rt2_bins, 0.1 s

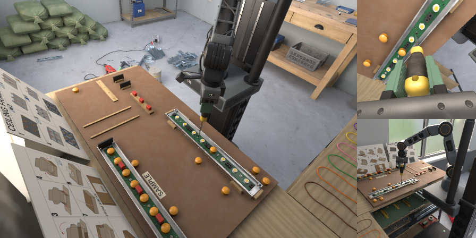R 395 247 205, 0 0 -100, -67 -74 0, 31. Base. Camera 850 581 680, -50 -50 -71, -77 64 9

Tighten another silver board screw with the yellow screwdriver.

0 128 128 128 128 128 82 197 128 128 128
